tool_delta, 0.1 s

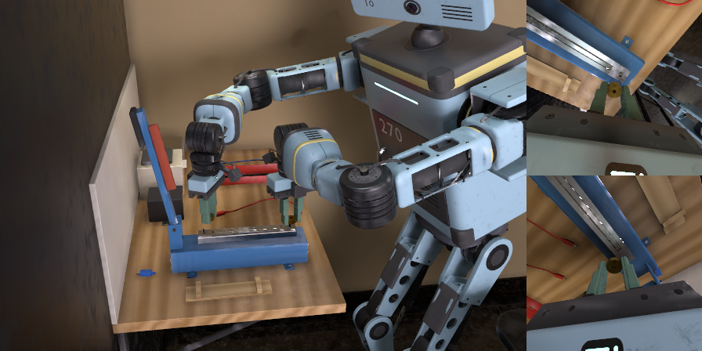R -142 687 1198, 0 100 0, -33 0 -94, 26. L 61 688 1183, 0 100 0, 90 0 43, 24. Base. Camera 811, 0 44 90, 100 1 0

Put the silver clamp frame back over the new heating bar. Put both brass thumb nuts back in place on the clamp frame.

R500505499500500463474 L506502499500500481476 B500500500
